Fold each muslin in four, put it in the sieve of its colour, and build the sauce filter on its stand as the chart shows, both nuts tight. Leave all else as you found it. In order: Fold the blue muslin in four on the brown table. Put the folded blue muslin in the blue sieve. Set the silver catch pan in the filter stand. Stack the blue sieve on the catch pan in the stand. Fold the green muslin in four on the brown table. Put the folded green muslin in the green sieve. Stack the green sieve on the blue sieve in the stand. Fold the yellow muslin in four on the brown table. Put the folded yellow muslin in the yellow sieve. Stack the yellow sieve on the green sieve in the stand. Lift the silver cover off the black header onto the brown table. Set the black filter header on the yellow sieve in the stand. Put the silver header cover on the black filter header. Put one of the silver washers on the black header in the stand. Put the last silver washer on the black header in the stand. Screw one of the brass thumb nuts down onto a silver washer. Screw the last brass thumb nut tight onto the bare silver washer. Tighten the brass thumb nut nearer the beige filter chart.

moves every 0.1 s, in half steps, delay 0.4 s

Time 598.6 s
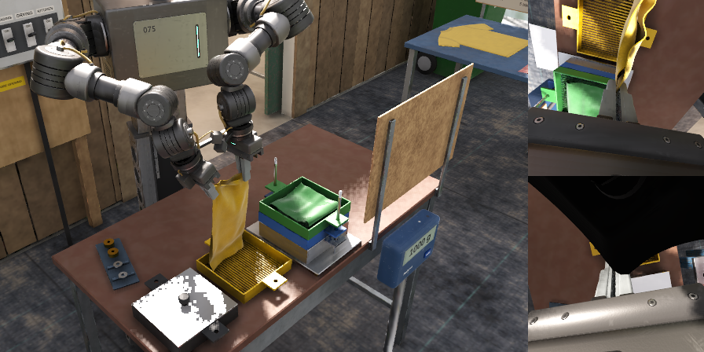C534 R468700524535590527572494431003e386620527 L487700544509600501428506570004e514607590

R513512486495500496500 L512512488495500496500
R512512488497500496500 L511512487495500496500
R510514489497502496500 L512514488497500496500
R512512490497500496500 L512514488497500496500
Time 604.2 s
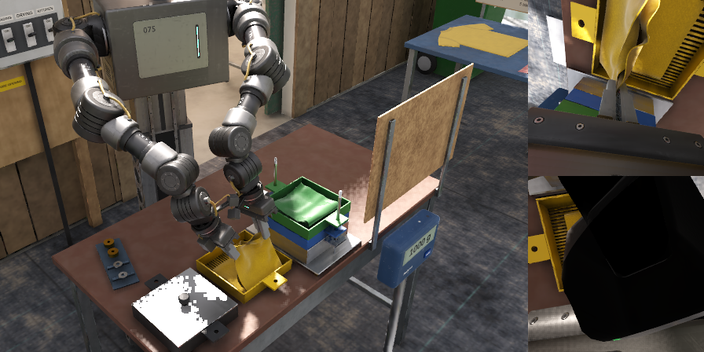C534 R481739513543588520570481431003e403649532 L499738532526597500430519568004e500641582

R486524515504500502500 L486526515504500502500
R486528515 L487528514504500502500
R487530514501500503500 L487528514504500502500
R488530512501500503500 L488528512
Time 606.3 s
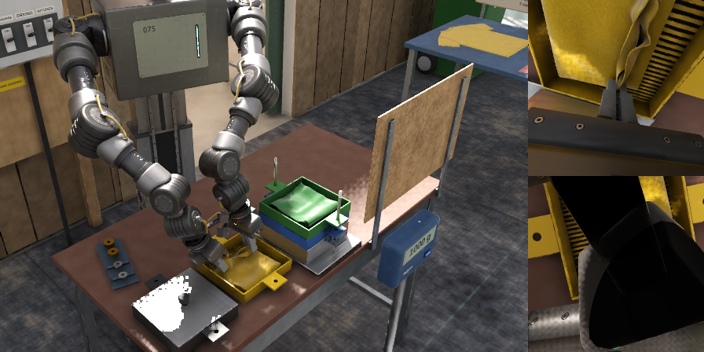C534 R473757521540589523571486431008e399659533 L491757540524597506429514569007e493656584

hold
hold
hold
R497496501 L498496504
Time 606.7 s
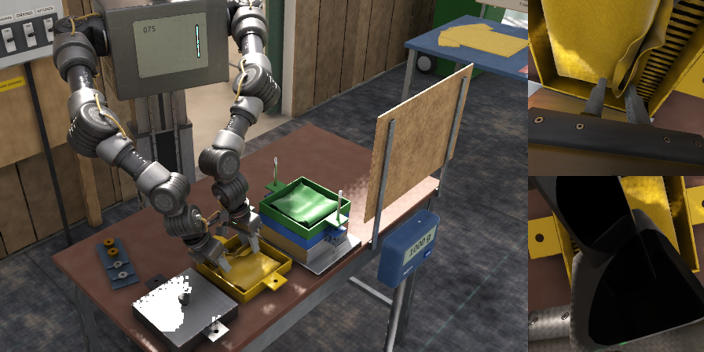C534 R473756521540589523571486431028e398659533 L491756541524597505429514569028e494655584

R496492503 L496492505
R494488504 L495488506502500501500
R495484506 L493484505
R495482506 L496482505
R496480505 L496480505
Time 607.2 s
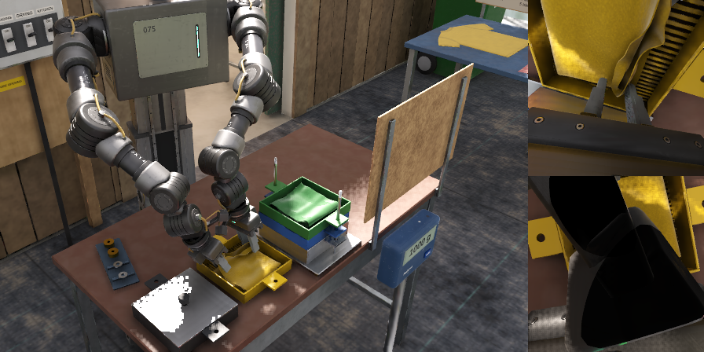C534 R472755521540589523571486431028e398659532 L491756541524597505429514569028e494654583

R496480503 L498480504
R499478502 L499478502500500500497
R499480502 L500480500
R500478500 L499480502
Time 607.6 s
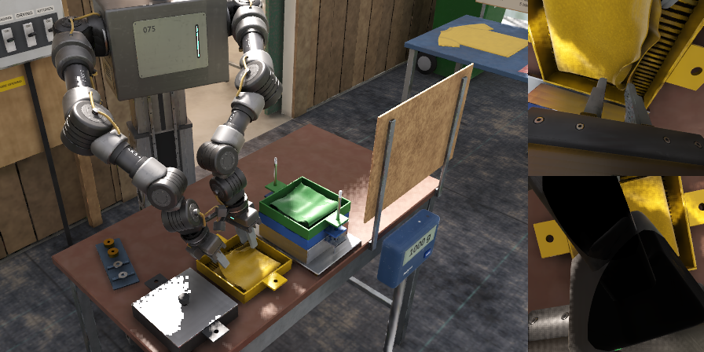C534 R471752522540589523571486431028e396656531 L489753542524597506429514569028e495652583

R500478500 L499480502
R500478500 L500478500
R499480502 L500478500
R500480500 L500480500500500500497
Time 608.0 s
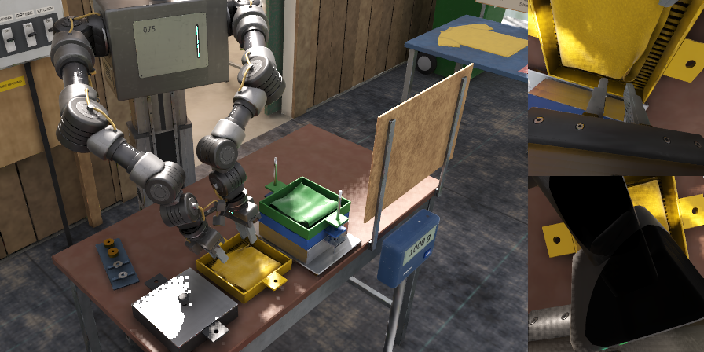C534 R471748522540589523571486431028e394654530 L489749542524597506429514569025e497649583

R502484501 L500484500
R500488500 L500488500
hold
R500496500499502502500
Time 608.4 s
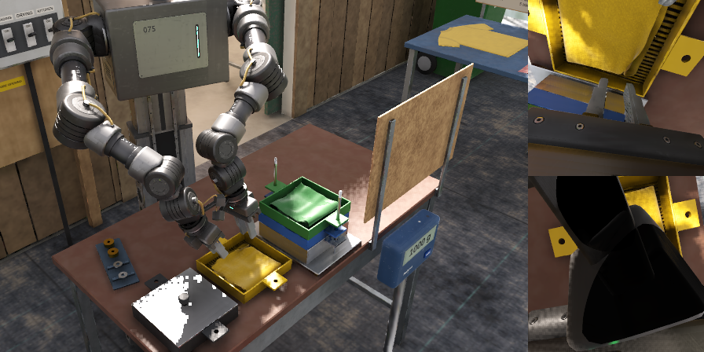C534 R471744522540589523571486431028e393651529 L489744542524597506429514569025e499646583

hold
R502498501500500500500
hold
hold
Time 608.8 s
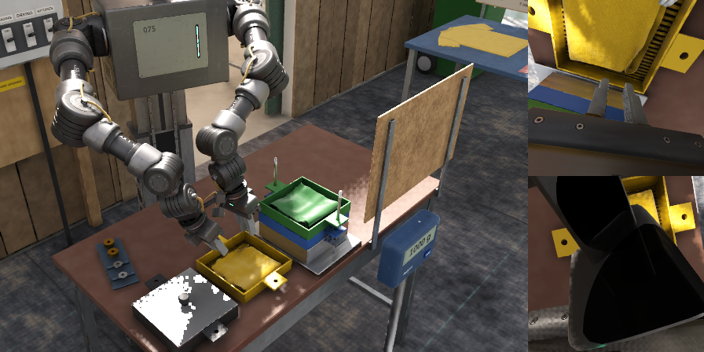C534 R471742522540589523571486431028e392649528 L489742542524597506429514569022e499644583

hold
R498500499497494501500 L497488501
R497500496493488501500 L496474505498500504503
R499498493488478503500e522478504 L493456505496502505500
R498498490485474504497 L494446508495502506504
R499496488482470505500 L491440509496502509500
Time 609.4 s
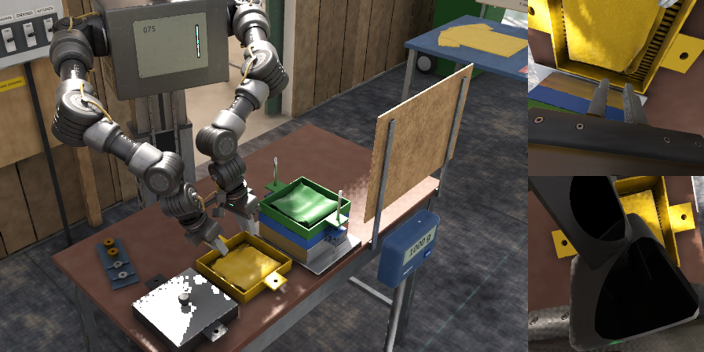C534 R471742522540589522571486431028e392649528 L489742542524597506429514569022e499644582

R498500490482470505500 L491438509496500509500e530432508
R498498490482468505500 L489438508496500509500e522426509
R496500489485468504497 L490436511497500507504e528438511
R496498489485470504500 L489436513496502509500e535454515
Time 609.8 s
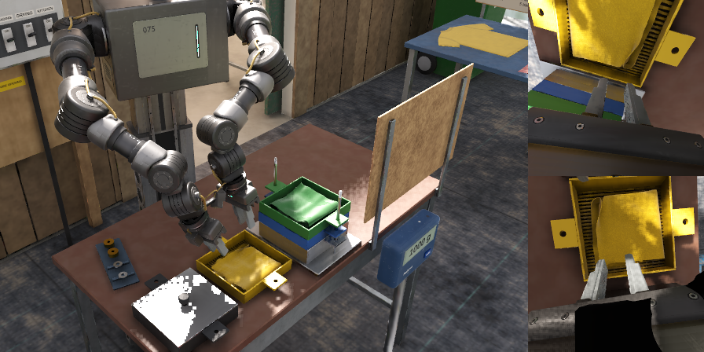C534 R471742521535591521579483441028e396646529 L488735543522598503429513569026e504638583

R501500489485470504500 L492436512496502509504e532446518
R500502491484470506500e521498508 L494434517492502512500e540442524
R498500490487472505500e519504507 L495428520491502514504
R498500490488472505500e522500510 L499424529490502515500
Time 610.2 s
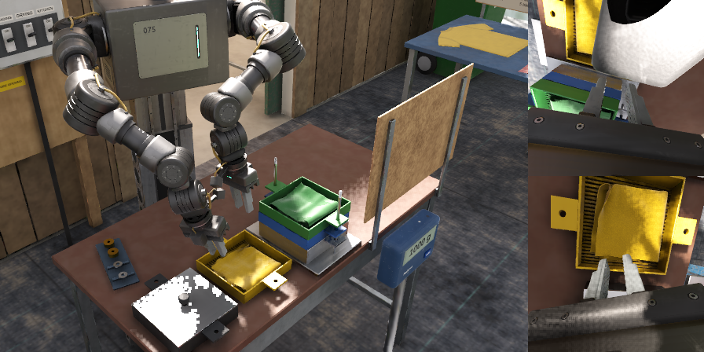C534 R470742519529594517590480462022e401642530 L486723545516599500429512569030e510626585

R498502490490472506497e528500511 L505424536490504515504
R500504491490470506500e525506512 L510424543489504517500
R503500490490472506500e523508513 L514424545489504517504
R502502492490472506500e524506514 L519426547489504517500
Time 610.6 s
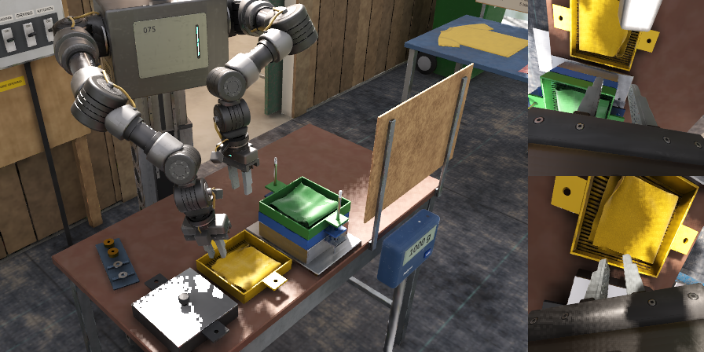C534 R470742517523597513596479483022e405641532 L485710548509599495429510570038e519615589

R500502491488472506500e523504511 L521430548490502515504
R497504492488472505500e522504510 L525438545490502515500
R501504494490470506500 L526444542489504517504
R502504492492470507500e525506517 L531452537488504521500
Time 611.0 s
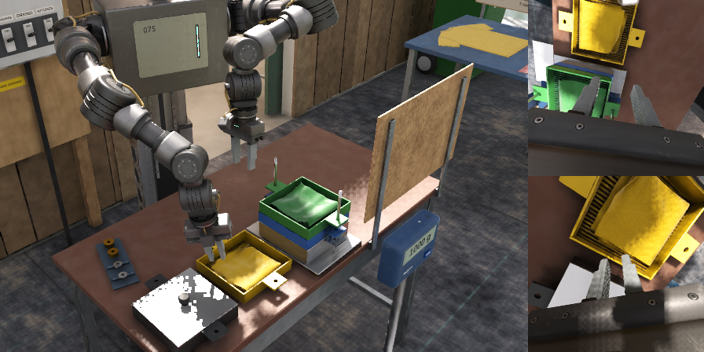C534 R470742515517598510598483503019e410642534 L486695555498599487430508571046e533606600

R503506495493468505500e523510511 L536456531483504525505
R503508495493466505500 L541458526481502526500
R503506495495466506500e523516520 L546460525478502527504
R502512496495466506500 L551464523478504527500
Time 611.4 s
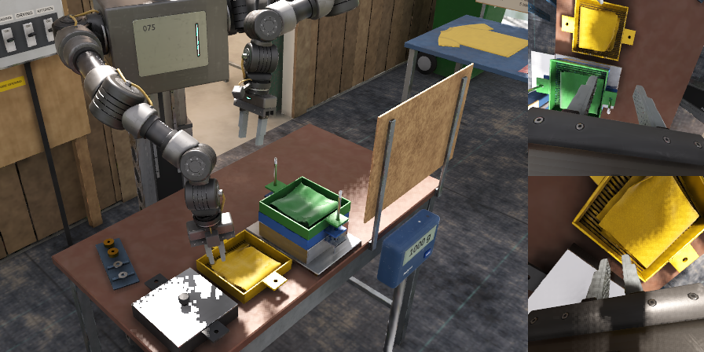C534 R470743513511599506596488524019e415643537 L491682564487597480431505572054e548600614

R499514497496466505497e521524517 L558466522480504528505
R502514496496466505500e522522519 L563468517480502528500
R500514496496466505500e522524519 L565474516481502526500
R502514496496472505500e522518519 L556480512483502521500
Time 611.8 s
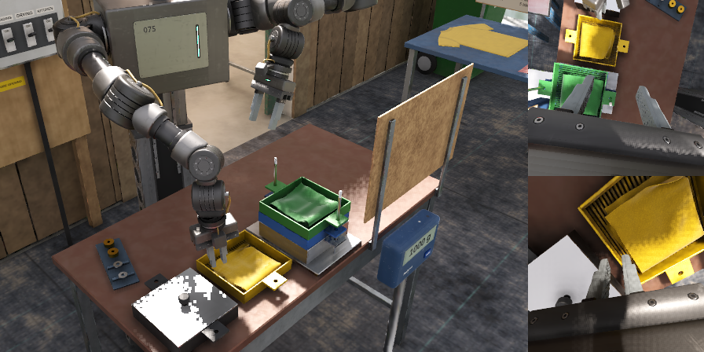C534 R470744512506600503589493546019e419645540 L498673570470590468431503573063e564604634

R500510496496480503500e515514514 L543484508486502515500
R498506499497488501500e508510506 L522492504
L506498501498500504503
hold
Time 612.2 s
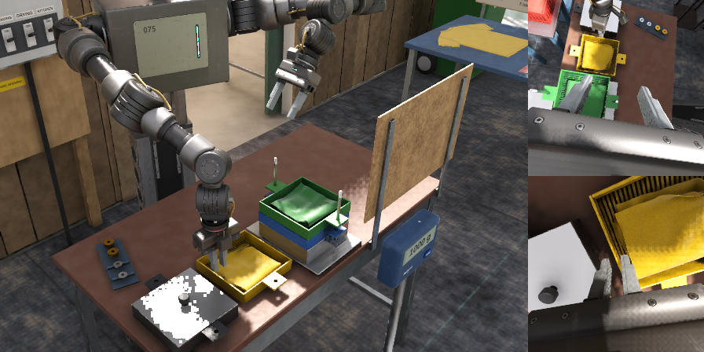C534 R470747511502600502576498565016e424649544 L511667574454577457432501574068e575615657

hold
hold
hold
hold
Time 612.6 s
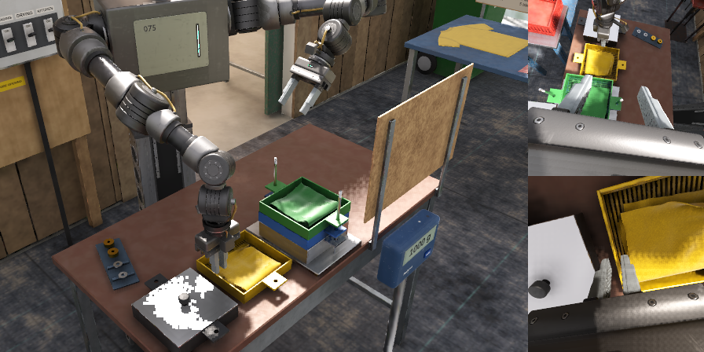C534 R471748511500600500569500572016e425651546 L517665575448571453433500574068e577618666

R500500500
hold
hold
R500506500
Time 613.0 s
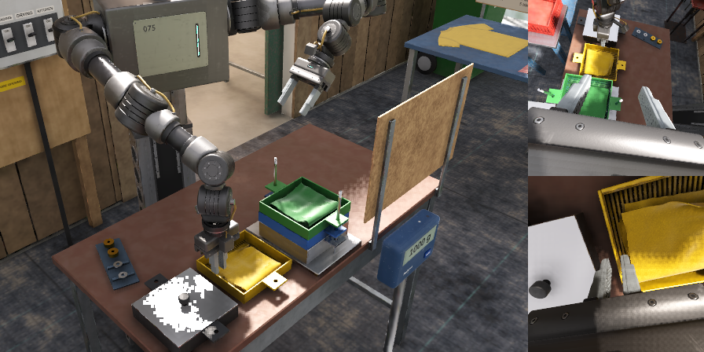C534 R470748511501600500569500572016e425651546 L517665575448571453433500574071e577618666

R500514500
R500524500
R500532500501500503500e517530524
R500536500e519538529
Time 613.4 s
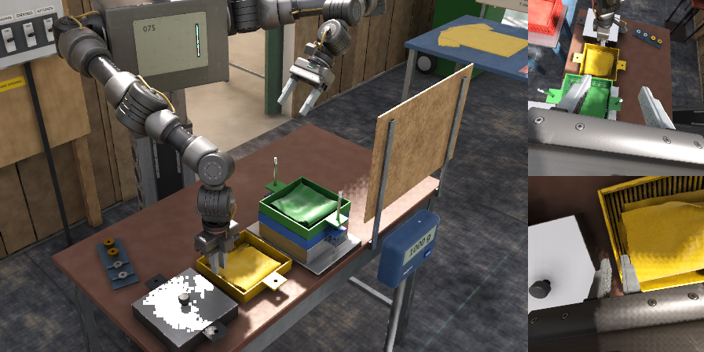C534 R470748511501600500569500572016e425651546 L516665575448571453433500574071e577618666

R500534500e519542529
R500528500e512538526
R500520500e508528520
R501510498
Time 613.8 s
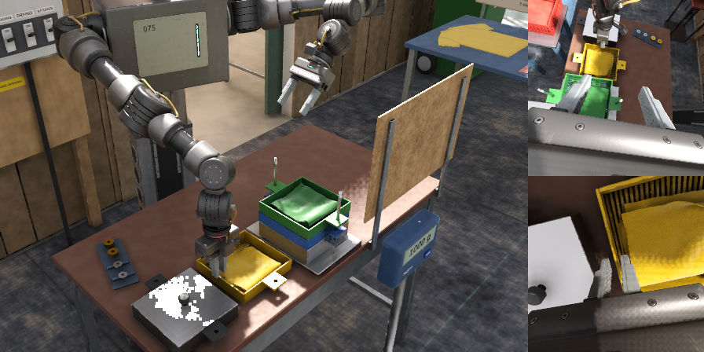C534 R470753511500600500569500572016e427655549 L516665575448571453433500574071e577618666

hold
L500500500
hold
hold
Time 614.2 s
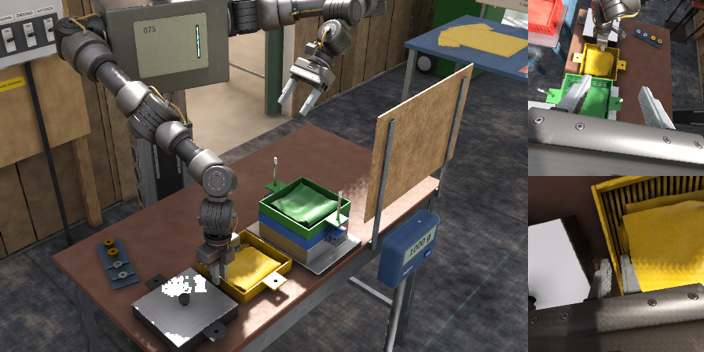C534 R471758511499600500569500572016e430663554 L517665575448571453433500574071e577619666

R497500501500500500484
R497498501501500498500
hold
hold
hold
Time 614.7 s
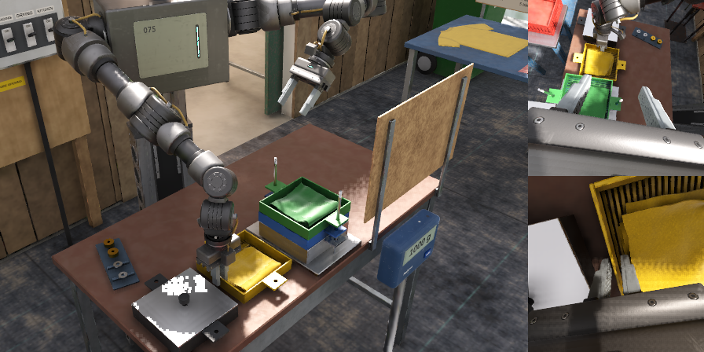C534 R471759511499600500569500572016e431664555 L517665575448571453433500574071e577619666

hold
R500486500
R498472499
R498450499498500499500
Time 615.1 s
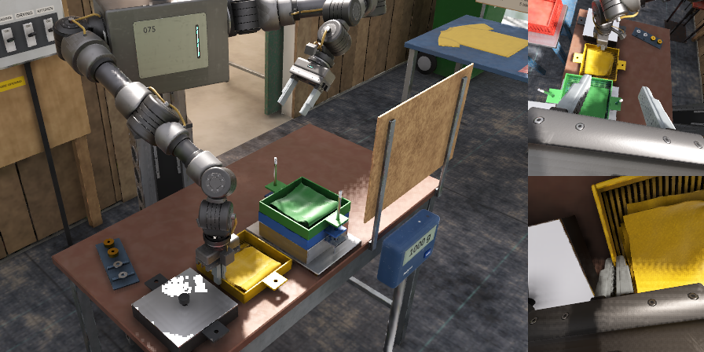C534 R470759511500600500569500572004e430663553 L517665575448571453433500574071e577619666

R497434501
R499424502501502498500
R496426503503504499500
R492430503503508499500
R485432504501514498500
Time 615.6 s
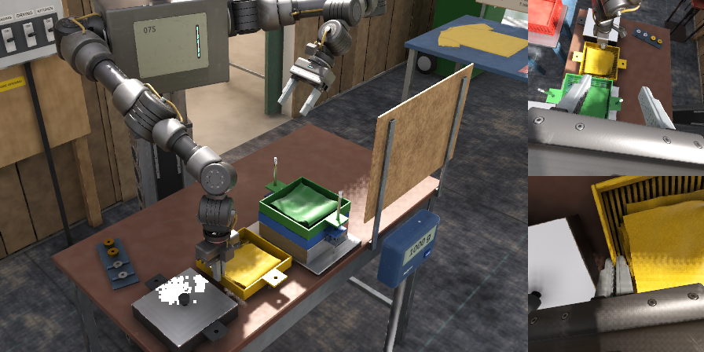C534 R470755511500600499569501572004e428658550 L517665575448571453433500574071e577619666

R477434502501516498500
R470432503503516499500
R464434505503516499500
R463438507502518501500
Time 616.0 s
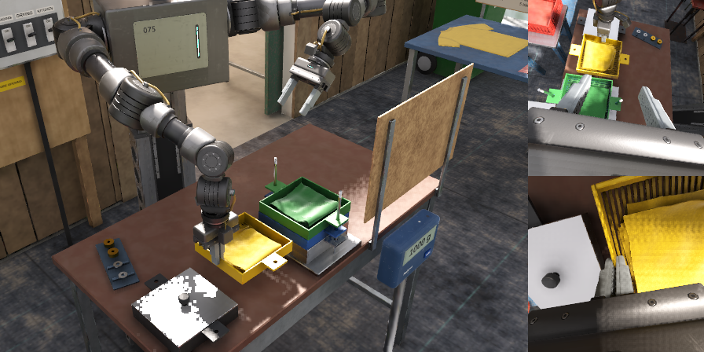C534 R470740511500600499571501570004e422645542 L517665575448571453433500574071e577619666

R464440509500518500500
R466442510502516501500e452454479
R463444513501516498500e454446484
R462446515503518499500e455448487
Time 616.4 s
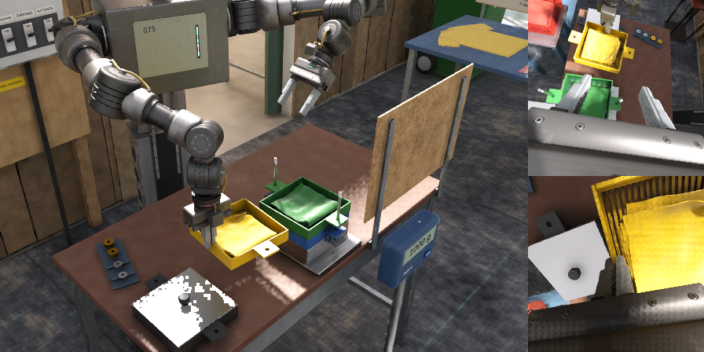C534 R464727512500600499578500562004e412635535 L517665575448571453433500574071e577619666

R457450519503520499500e448452488
R456448521501520498500e451446492
R452452526500518500500e450450493
R453452528502518501500e447458494
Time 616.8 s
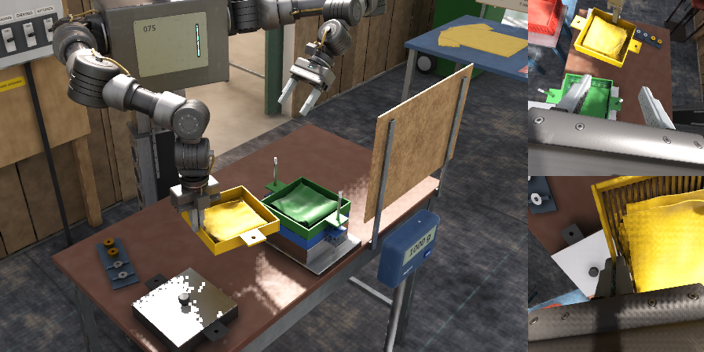C534 R458716513500600499585501553004e403625531 L517665575448571453433500574071e577618666

R452454530503518499500e445454498
R450458529501518498500e446454501
R456466526501514498500e451464501
R468476520501510498500
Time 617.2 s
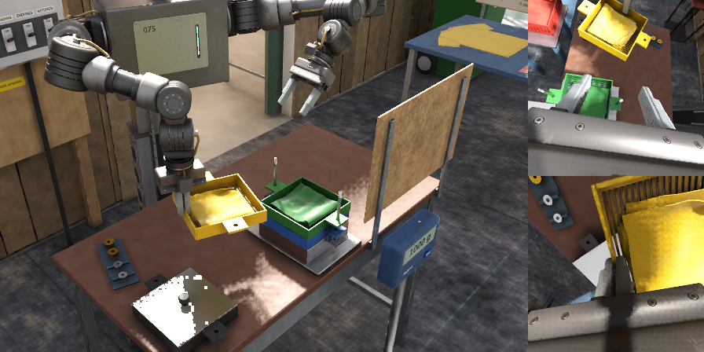C534 R449706517500600499591501541004e393615529 L517665575448571453433500574071e577619666

R483486512
R495494506502502501500
R502498501
hold
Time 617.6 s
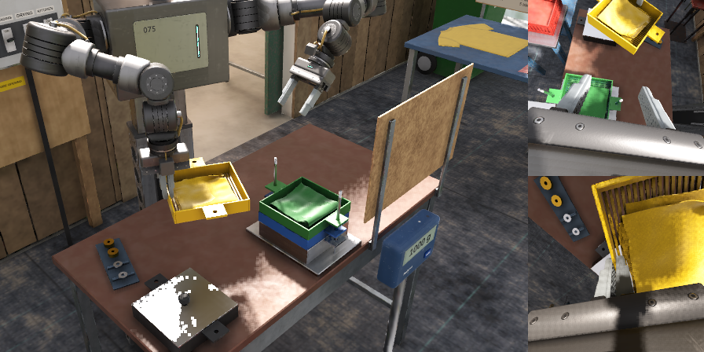C534 R439698523500600499596500530004e382607529 L517665575448571453433500574071e577619666

R500500500499500497500
hold
hold
hold
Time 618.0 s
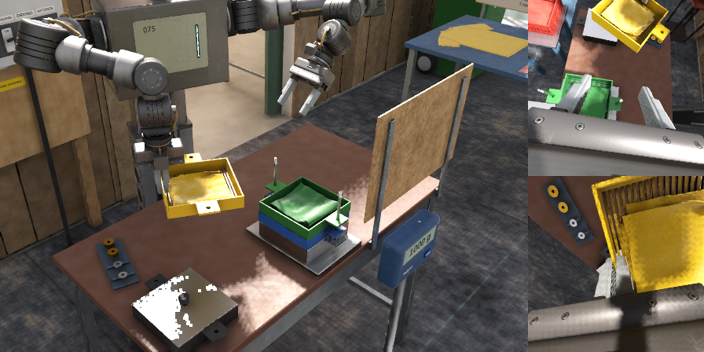C534 R437697525499600500596501527004e381606529 L517665575448571453433500574071e577619666

B501500503
B502500513
B504500529
R504498502 L503500504 B506500545
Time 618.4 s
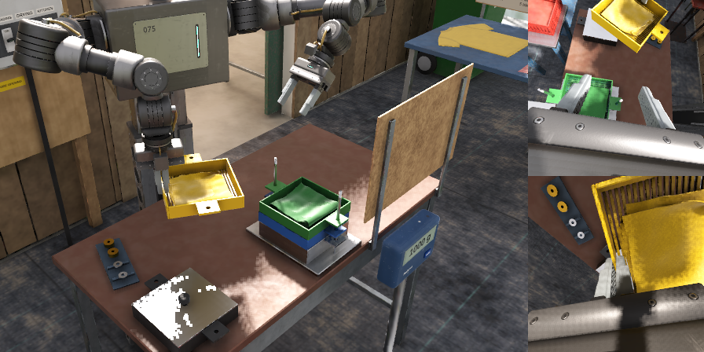C534 R437697524500600499596500527004e380606529 L516665575448571453433500574071e577619666

B509500557
B510501566
R503498502 L503500502 B511501572
R502498501 B512501574
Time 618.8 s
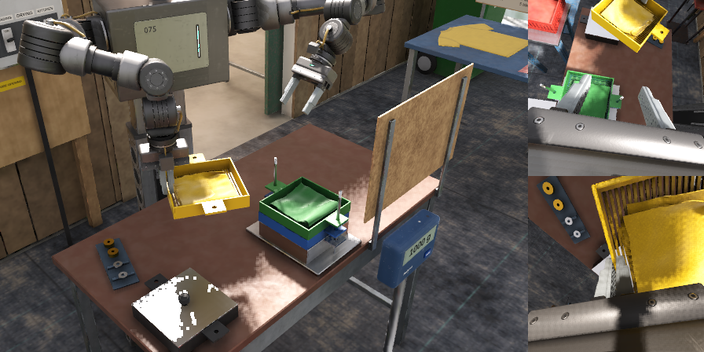C534 R442697524500600499595500531004e385606527 L520665578450571451430500572071e577619671

B512501575
B511501572
B510501564
B509500553
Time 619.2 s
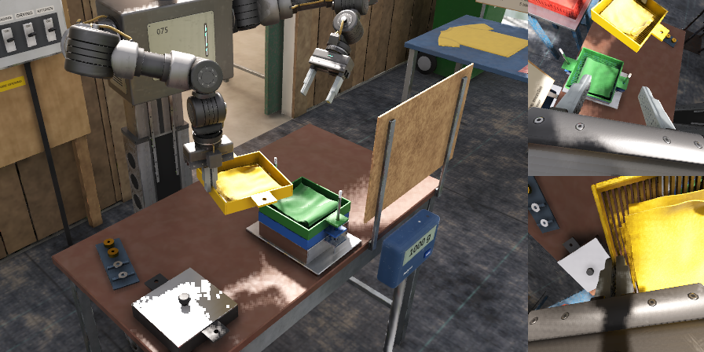C534 R470697528500600499588500548004e413606520 L536665595459571443418500558071e575619697

B507500542
B504500528
R495498496 L495498496 B502500514
L497498495
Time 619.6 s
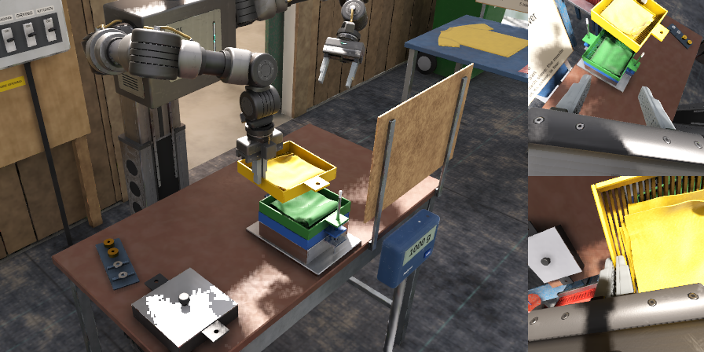C534 R499697538500600499576501565004e445606518 L550665617472571435408500540071e567619725

hold
hold
R500498500
hold
